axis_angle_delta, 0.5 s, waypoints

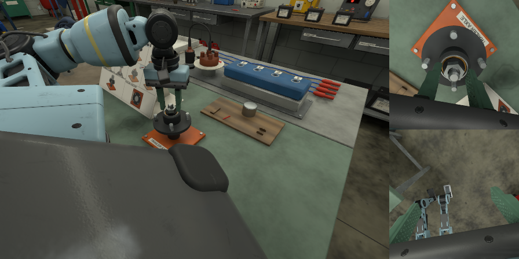R 444 -297 315, 0 0 -100, 0 -100 0, 110. L 270 513 135, 0 0 -100, -85 53 0, 38. Base. Head 67 42. Camera 166 77 436, 29 69 -67, 92 -39 0

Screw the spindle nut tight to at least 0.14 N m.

right position: 0.0 0.0 0.0
left position: 0.0 0.0 0.0; rotation: 0.00 0.00 1.00 61.9
base: 0.0 0.0 0.0
